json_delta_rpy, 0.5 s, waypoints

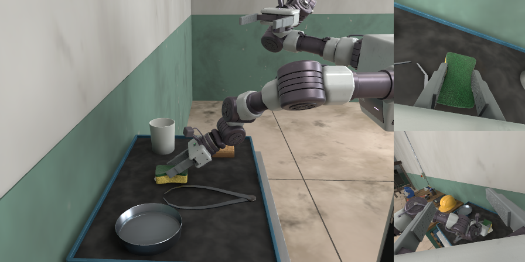R 489 2 453, 63 77 -7, 77 -63 4, 104. L 752 133 33, 82 9 -56, 10 -99 -1, 47. Camera 614 1030 541, 5 -92 -39, -100 -5 -1

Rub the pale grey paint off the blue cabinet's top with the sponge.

{"right": {"position": {"x": -0.8, "y": -0.3, "z": 0.3}, "rotation": {"roll": 0.0, "pitch": -0.1, "yaw": 0.0}}, "left": {"position": {"x": 0.8, "y": 0.2, "z": -16.8}, "rotation": {"roll": -0.1, "pitch": 0.1, "yaw": 0.0}, "grip": 0.44}}
